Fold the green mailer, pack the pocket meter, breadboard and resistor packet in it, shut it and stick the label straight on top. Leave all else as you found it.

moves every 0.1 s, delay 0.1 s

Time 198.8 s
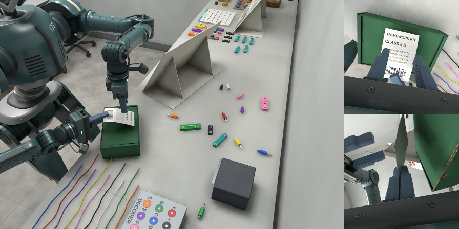C543 R442663421573508567490599499000e344651337 L456657423500600500512500401042e471614496

R496522497e507490494 L505522500
R496521498 L505519500
R497514500 L503512500
hold
hold
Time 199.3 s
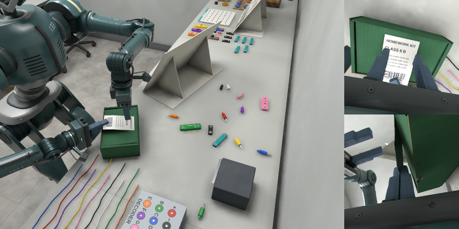C543 R441672421574508567490599499000e347647335 L459666423500600500512500401042e471618497

hold
hold
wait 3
R503500500 L500510500
R505500500 L501520500
R504500500500501500500 L501524501
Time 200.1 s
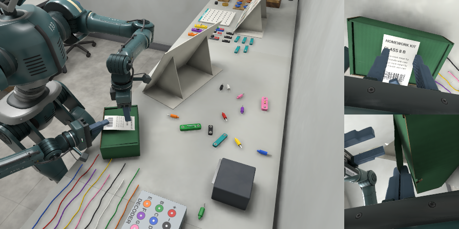C543 R441672421573508567490599499000e347647335 L458668422500600500512500401042e471619497

L501520501
L500516500
L501514500
L501513500
L500512500
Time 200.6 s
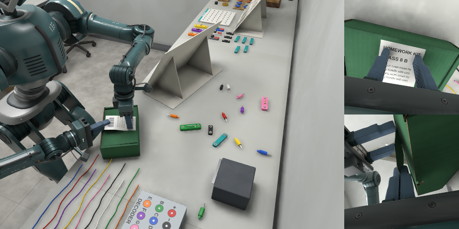C543 R442672421574508567490599499000e347648336 L459677423500600500512500401042e470624497

hold
L500509501
hold
hold
R500499500501500500514
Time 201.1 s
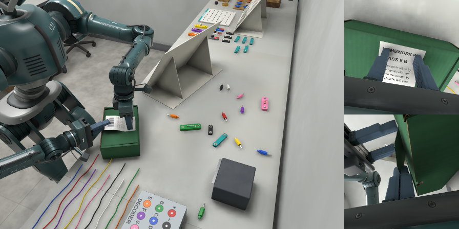C543 R442673421574509567490599498000e347648336 L459678423501600500512500401043e470624497

hold
hold
hold
R496500495
R487498486
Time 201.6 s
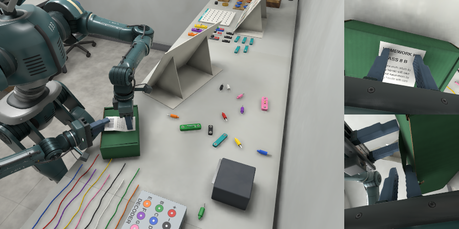C543 R442672420574508567490600499014e347647335 L459678423501600500512500401042e470624497

R482495473500500501500
R481490462
R489487457 L502504502
R494486454 L502496502
R496486457 L492492501
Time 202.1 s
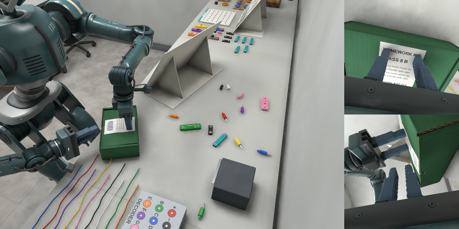C543 R434667402574509567489599499014e339626328 L459677423500600500512500401042e470624497

R497488466 L473493497e499496492
R498493478 L468501495
L482510497
R500500498 L496513499
L501510500
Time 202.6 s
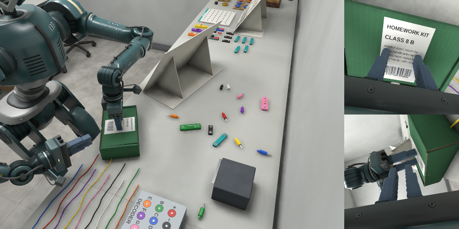C543 R433663392574509567489599499014e334620328 L449678421500600500512500401042e470625494

L501508500
hold
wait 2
L501504500
L501496500
R501500500 L491492499
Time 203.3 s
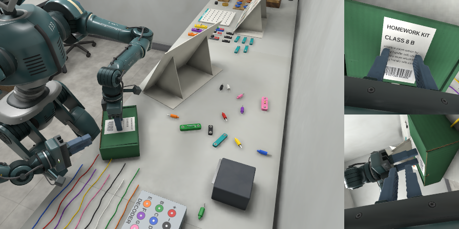C543 R433664392574509567489599499014e334620328 L449678421500600500512500401042e470625494

L474493496
L470501496
L482510498
L496513500
L500510500
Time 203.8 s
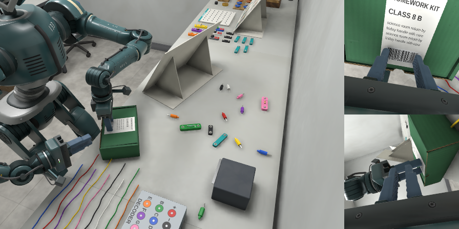C543 R433663392574509567490599499014e334620328 L440678420500600500512500401042e468626491

L500509500
hold
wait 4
R502500499
hold
hold
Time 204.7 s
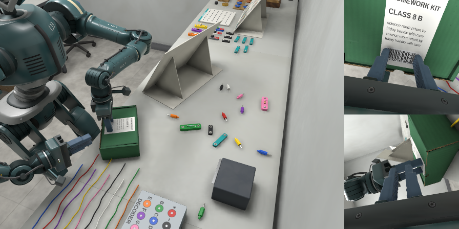C543 R433663392574509567490599499014e334620328 L440678420501600500512500401042e468626490

hold
R501501499500500500540 L499492502500500501527e502493502
R501501499500500500540 L496475506
R500500500500500500540 L488464517
R499499501500500500540 L479466530
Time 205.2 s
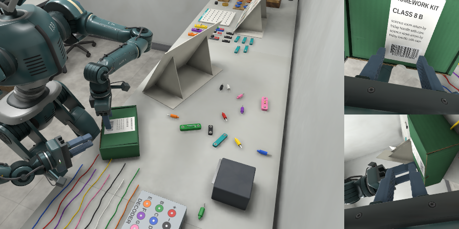C543 R434664391574509567490599499029e335620328 L439672422500600500513500401060e469624491

R500500500500500500536 L475470537e507477520
L473473540e506472520
R500500500 L473475539e505476519
L475478536e503483515
L481483528e501482511
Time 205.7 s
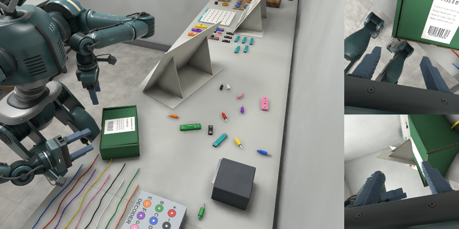C543 R433663392574508567490599499070e334620328 L426657442501600500512500401069e472613500

L487488518e501477510
L493495510e500483506
Le500495502
hold
hold
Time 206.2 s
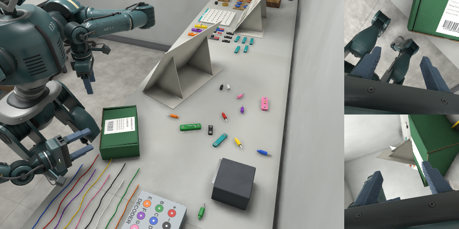C543 R434663392574509567490599499070e334620328 L422653449500600501513501401069e472605504

hold
hold
R499500500
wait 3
R500492488
R500483475
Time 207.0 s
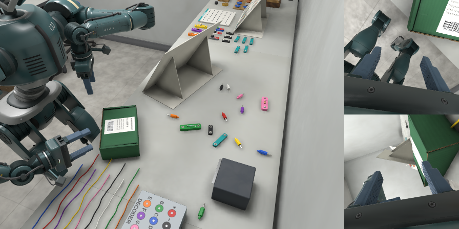C543 R433663391574508567490599499070e333619329 L422653448500600501513501401069e472605504

R500477465
R501477464
R501480469
R501485477
R500491487
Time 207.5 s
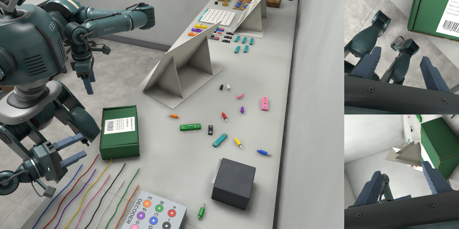C543 R433653376574509567489599499070e327613330 L422653448500600501513501401069e472605504

hold
hold
hold
hold
hold
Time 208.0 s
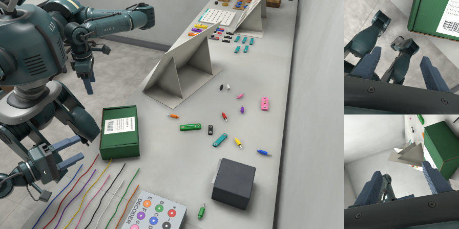C543 R433651373574509567490599499070e326612330 L422653448500600501513501401069e472605504

hold
hold
hold
hold
hold
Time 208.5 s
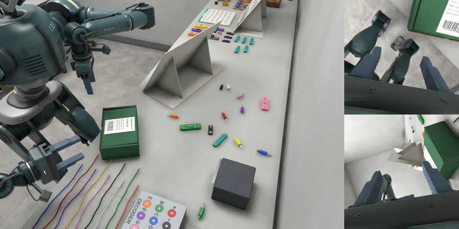C543 R433651373574509567490599499070e326612330 L422653448500600501513501401069e472605504

done
